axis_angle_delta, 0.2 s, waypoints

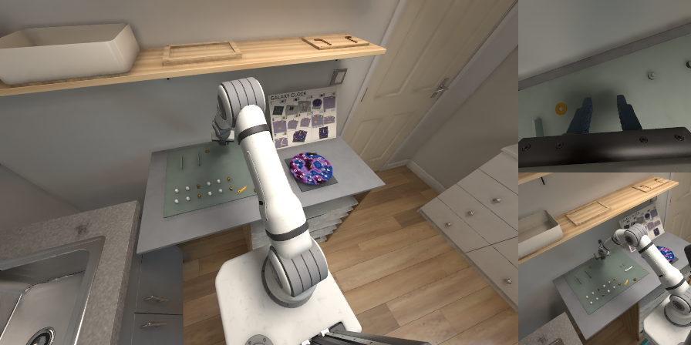R 775 33 71, 53 -2 -85, -26 -95 -14, 36. Base. Head -21 50. Camera -4 122 705, 60 -23 -76, -36 -93 0

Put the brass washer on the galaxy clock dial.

position: 2.5 4.5 -1.2; rotation: -0.23 0.89 0.38 9.7
base: 0.0 0.0 0.0
